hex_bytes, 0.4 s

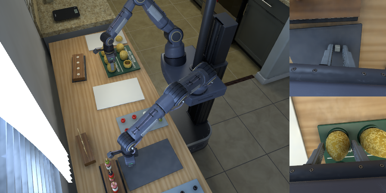R -236 1125 1186, 0 100 0, -36 0 93, 62. L -82 1163 500, 0 100 0, -23 0 97, 21. Base. Camera 1191, 0 78 63, 100 0 0

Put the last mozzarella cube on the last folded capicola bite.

7FD8017FB80080080063A800800800800800800E78800800800
